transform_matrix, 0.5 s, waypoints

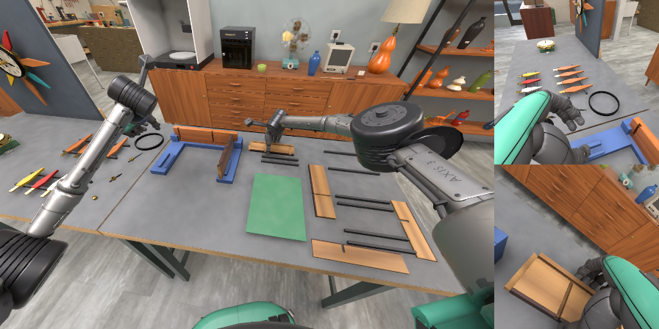R 710 -230 14, 0 0 -100, 95 -32 0, 64, tips 15 8 125, 21 87 126, 4 88 125, -13 88 122, -28 86 109. L 623 198 216, 54 -18 -82, -33 -95 0, 27, tips 15 -25 124, 24 -68 126, 6 -68 125, -10 -40 66, -22 -38 59. Base. Head -10 40. Camera 118 -15 507, 70 -14 -70, -18 -98 1
right matrix: 0.320 0.947 0.001 0.710 0.947 -0.320 -0.002 -0.230 -0.002 0.002 -1.000 0.014; gripper: 0.064; thumb: 0.015 0.008 0.125; index: 0.021 0.087 0.126; middle: 0.004 0.088 0.125; ring: -0.013 0.088 0.122; little: -0.028 0.086 0.109
left matrix: 0.777 -0.326 0.539 0.623 -0.269 -0.946 -0.183 0.198 0.569 -0.002 -0.822 0.216; gripper: 0.027; thumb: 0.015 -0.025 0.124; index: 0.024 -0.068 0.126; middle: 0.006 -0.068 0.125; ring: -0.010 -0.040 0.066; little: -0.022 -0.038 0.059
base: 0.000 0.000 0.000
head: -0.178 0.699

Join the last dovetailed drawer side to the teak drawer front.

right matrix: 0.329 0.944 0.003 0.710 0.944 -0.329 0.003 -0.227 0.004 0.002 -1.000 0.053; gripper: 0.049; thumb: 0.017 0.041 0.120; index: 0.021 0.070 0.125; middle: 0.004 0.079 0.124; ring: -0.012 0.085 0.122
left matrix: 0.769 -0.313 0.557 0.618 -0.248 -0.950 -0.190 0.199 0.589 0.008 -0.808 0.217; gripper: 0.040; thumb: 0.015 -0.020 0.124; index: 0.024 -0.074 0.125; middle: 0.006 -0.075 0.125; little: -0.021 -0.038 0.059
